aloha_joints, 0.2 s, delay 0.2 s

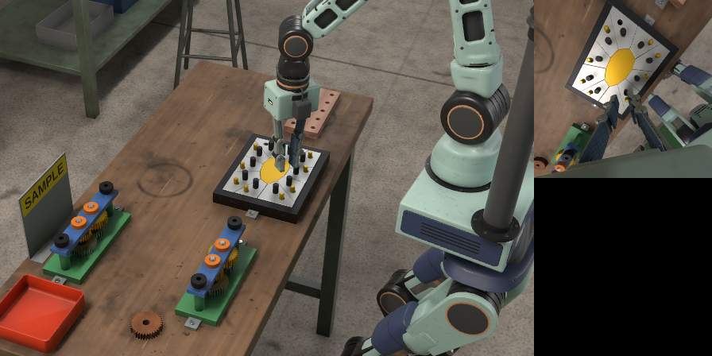R joints 3 10 26 128 -5 43 59, 360 135 98, 0 2 -100, -53 -85 -2, 21. Torso joints 347. Base. Camera -248 1374 1126, 37 -70 -62, -87 -49 3
[0.053, 0.176, 0.462, 2.234, -0.095, 0.743, 1.036, 0.15, 0.347, 0.000, 0.000, 0.000]

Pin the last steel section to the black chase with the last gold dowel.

[0.247, 0.198, 0.361, 2.200, -0.092, 0.759, 0.672, 0.15, 0.347, 0.000, 0.000, 0.000]
